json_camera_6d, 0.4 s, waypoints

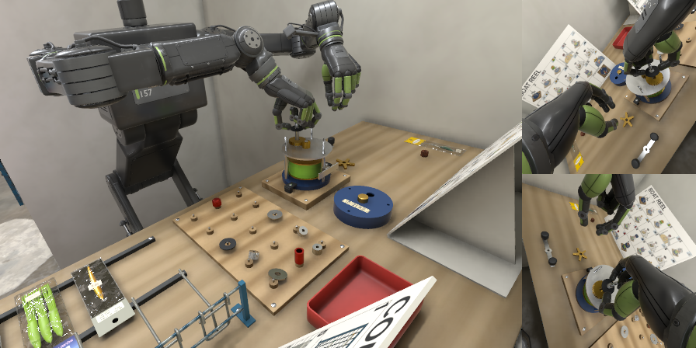R 86 -101 718, 8 87 49, 99 0 -16, 14, tips 17 26 106, 18 66 107, 6 45 64, -10 42 58, -22 41 52. L 188 -182 772, 6 87 50, -29 -46 84, 20, tips 15 -29 124, 24 -64 125, 6 -64 125, -10 -40 66, -21 -39 60. Base. Camera 408, -7 -87 -49
{"right": {"position": [0.086, -0.101, 0.718], "rotation": [0.141, -0.500, 0.854, 0.987, 0.003, -0.162], "gripper": 0.014, "thumb": [0.017, 0.026, 0.106], "index": [0.018, 0.066, 0.107], "middle": [0.006, 0.045, 0.064], "ring": [-0.010, 0.042, 0.058], "little": [-0.022, 0.041, 0.052]}, "left": {"position": [0.188, -0.182, 0.772], "rotation": [-0.955, 0.198, -0.223, -0.291, -0.460, 0.839], "gripper": 0.020, "thumb": [0.015, -0.029, 0.124], "index": [0.024, -0.064, 0.125], "middle": [0.006, -0.064, 0.125], "ring": [-0.010, -0.040, 0.066], "little": [-0.021, -0.039, 0.060]}, "base": [0.000, 0.000, 0.000]}

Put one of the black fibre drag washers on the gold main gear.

{"right": {"position": [0.088, -0.079, 0.730], "rotation": [0.143, -0.500, 0.854, 0.987, 0.011, -0.159], "gripper": 0.010, "thumb": [0.017, 0.028, 0.105], "index": [0.018, 0.062, 0.106], "middle": [0.006, 0.045, 0.064], "ring": [-0.010, 0.042, 0.057], "little": [-0.021, 0.041, 0.052]}, "left": {"position": [0.190, -0.180, 0.772], "rotation": [-0.955, 0.197, -0.223, -0.291, -0.461, 0.838], "gripper": 0.020, "thumb": [0.014, -0.029, 0.124], "index": [0.024, -0.064, 0.125], "middle": [0.006, -0.065, 0.126], "ring": [-0.010, -0.040, 0.065], "little": [-0.021, -0.039, 0.060]}, "base": [0.000, 0.000, 0.000]}
